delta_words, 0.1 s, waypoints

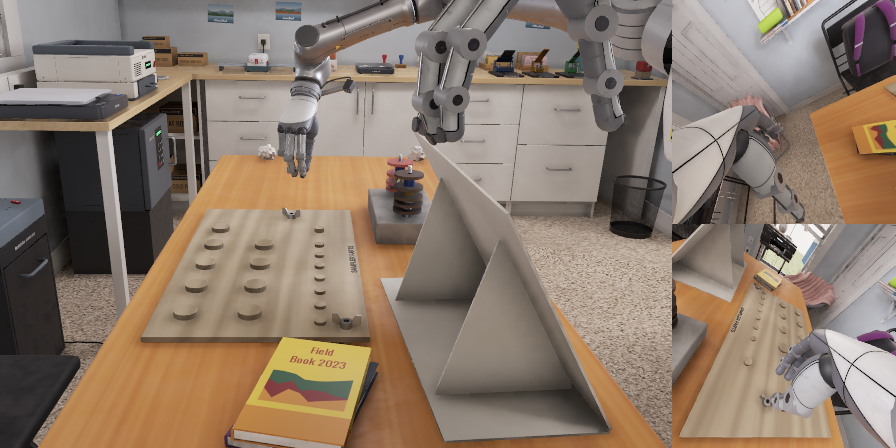R -65 332 1261, 1 100 -1, -31 -1 -95, 27, tips 15 29 134, 25 72 135, 7 72 135, -11 43 71. L 119 65 393, 0 100 0, 96 0 28, 104, tips 9 10 133, 25 -112 135, 6 -113 135, -11 -113 131. Base. Camera 453, 1 34 94, 100 -2 0

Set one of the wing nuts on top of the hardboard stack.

R left 32 down 47 away 13 tipaway 1 cw 1 close 1t500501499i500499500m500500500r500500500 L right 0 tipaway 0 B500500500
